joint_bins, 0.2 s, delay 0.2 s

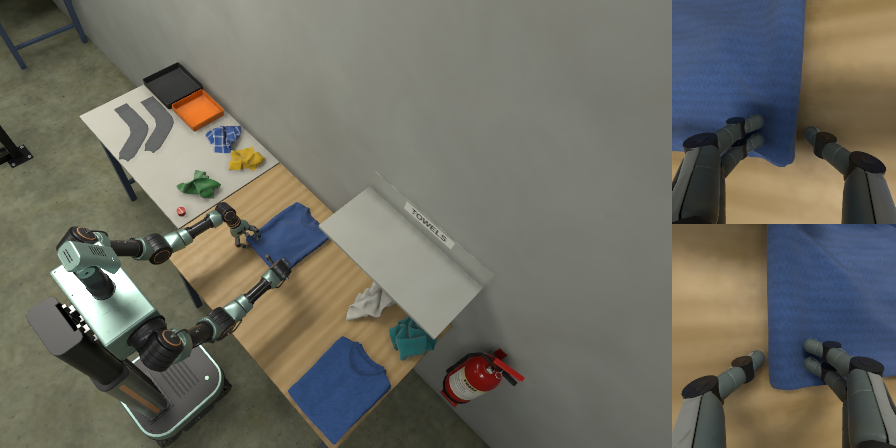R joints 34 -6 57 17 -76 -2, 643 -96 24, 23 37 -90, 97 -1 24, 43, tips 0 -30 145, 12 30 146, -12 30 146. L joints 35 -7 55 16 -76 -2, 646 89 25, 22 -37 -90, -97 1 -24, 44, tips 0 31 145, 12 -30 146, -12 -30 146. Torso joints 761. Base. Camera 86 -769 1944, 41 30 -86, 71 -70 10

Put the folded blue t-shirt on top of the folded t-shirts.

128 128 126 128 131 127 62 128 137 126 128 121 127 128 121 126 129 128 125 129 132 126 60 128 119 126 128 134 127 128 134 126 128 128 128 128
